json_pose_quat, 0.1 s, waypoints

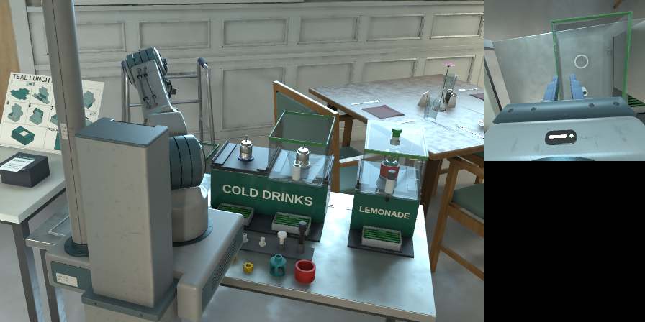R 716 339 911, 27 1 -96, 0 -100 -1, 22. Base. Camera -857 -427 1620, 87 26 -42, 30 -95 3
{"arm": {"position": [0.716, 0.339, 0.911], "rotation": [0.003, -0.990, -0.002, -0.139], "gripper": 0.022}, "base": [0.000, 0.000, 0.000]}

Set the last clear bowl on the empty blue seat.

{"arm": {"position": [0.717, 0.355, 0.892]}}
